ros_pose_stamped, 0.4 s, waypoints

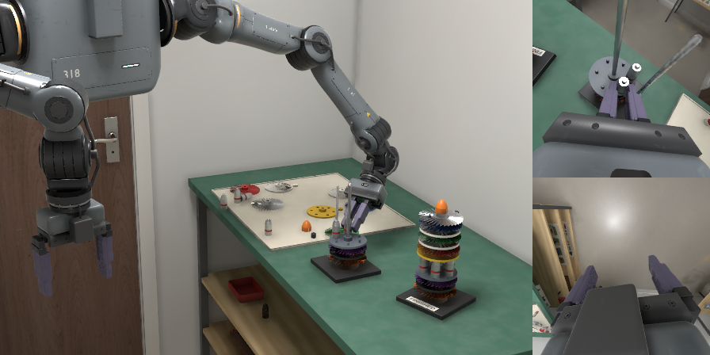R 464 -266 309, 0 0 -100, 0 -100 0, 94. L 235 586 106, 21 -74 -64, -96 -27 0, 18. Base. Camera 1569 -760 893, -74 59 -33, 63 78 0
right_pose: {position: {x: 0.4635, y: -0.2661, z: 0.3091}, orientation: {x: 1.000, y: 0.000, z: 0.000, w: 0.000}}
right_gripper: {position: 0.0940}
left_pose: {position: {x: 0.2353, y: 0.5863, z: 0.1061}, orientation: {x: 0.722, y: -0.546, z: 0.339, w: 0.256}}
left_gripper: {position: 0.0183}
base: {forward: 0.0000, left: 0.0000, turn_left: 0.000}

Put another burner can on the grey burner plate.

right_pose: {position: {x: 0.4636, y: -0.2661, z: 0.3090}, orientation: {x: 1.000, y: 0.000, z: 0.000, w: 0.000}}
left_pose: {position: {x: 0.2352, y: 0.5862, z: 0.1055}, orientation: {x: 0.722, y: -0.546, z: 0.339, w: 0.256}}
left_gripper: {position: 0.0333}
base: {forward: 0.0002, left: -0.0001, turn_left: 0.000}
